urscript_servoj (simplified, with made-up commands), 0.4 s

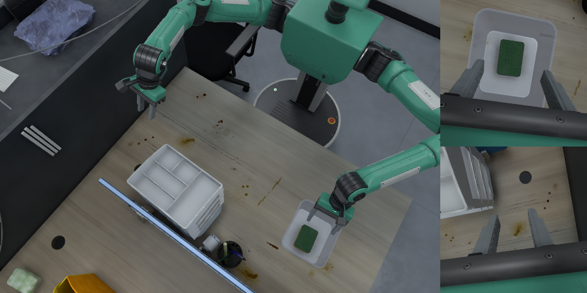R joints 121 28 -103 48 -80 89 23, 797 -320 406, 37 -3 -93, -7 -100 0, 40. L joints 120 49 -120 89 -90 63 43, 732 361 198, 46 4 -88, 8 -100 0, 80. Torso joints 478. Camera 1065 191 1311, -31 -24 -92, -57 82 -2
right: servoj([2.1141, 0.4870, -1.7987, 0.8456, -1.3927, 1.5579, 0.4049])
right: rq_move(163)
left: servoj([2.0902, 0.8614, -2.0920, 1.5529, -1.5688, 1.0969, 0.7583])
left: rq_move(70)
set_torso([0.478])

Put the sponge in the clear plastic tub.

halt
